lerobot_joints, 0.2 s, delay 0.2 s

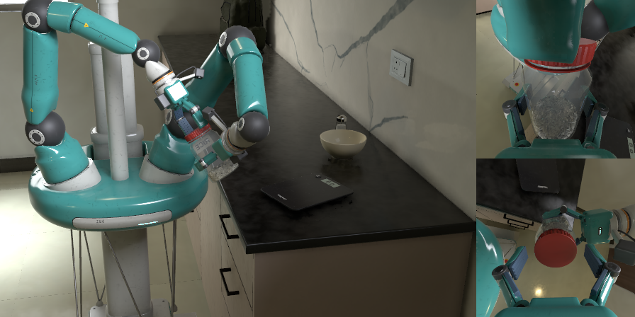R joints -64 21 112 -22 30 148, 301 202 229, 31 50 -81, 86 23 46, 96. L joints 9 26 99 -1 104 44, 315 236 159, -75 -31 -58, -55 79 28, 80. Torso joints 509. Camera 1849 2 770, -91 18 -37, 19 98 0
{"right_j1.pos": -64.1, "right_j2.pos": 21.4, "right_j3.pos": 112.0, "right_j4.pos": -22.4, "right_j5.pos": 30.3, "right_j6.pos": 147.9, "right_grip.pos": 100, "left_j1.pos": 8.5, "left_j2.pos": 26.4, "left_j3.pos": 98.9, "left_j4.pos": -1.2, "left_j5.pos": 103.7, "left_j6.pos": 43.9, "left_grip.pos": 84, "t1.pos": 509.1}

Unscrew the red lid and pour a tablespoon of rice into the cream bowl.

{"right_j1.pos": -64.0, "right_j2.pos": 21.4, "right_j3.pos": 111.9, "right_j4.pos": -22.3, "right_j5.pos": 30.3, "right_j6.pos": 147.7, "right_grip.pos": 58, "left_j1.pos": 8.5, "left_j2.pos": 26.4, "left_j3.pos": 98.9, "left_j4.pos": -1.2, "left_j5.pos": 103.7, "left_j6.pos": 44.0, "left_grip.pos": 76, "t1.pos": 509.1}
